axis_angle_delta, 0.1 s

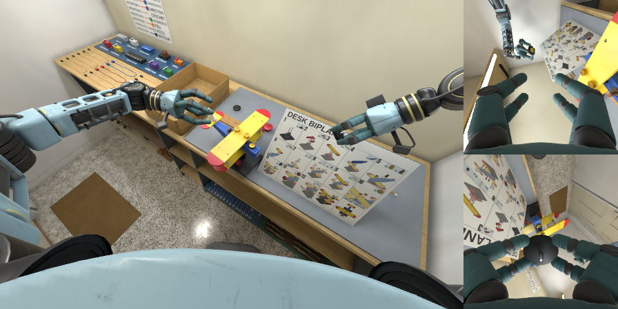R 428 -250 341, 8 64 -77, -64 62 45, 26, tips 19 -21 108, 19 21 109, -19 22 109, -19 -22 109. L 493 108 347, -9 -99 -12, 21 10 -97, 41, tips 19 28 131, 19 -28 131, -19 -29 131, -19 28 131. Base. Head 5 57. Camera 123 5 692, 54 4 -84, 8 -100 0

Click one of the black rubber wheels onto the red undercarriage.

right position: 2.6 7.6 0.0; rotation: 0.91 0.18 -0.36 9.7; gripper: 1.1; thumb: 0.0 1.0 -0.6; index: 0.0 -1.8 -1.2; middle: 0.0 -1.9 -1.3; ring: 0.0 1.8 -1.2
left position: 1.7 -3.1 -0.9; rotation: -0.56 0.83 0.06 17.3; thumb: 0.0 0.0 0.0; index: 0.0 0.0 0.0; middle: 0.0 0.0 0.0; ring: 0.0 0.0 0.0
base: 0.0 0.0 0.0
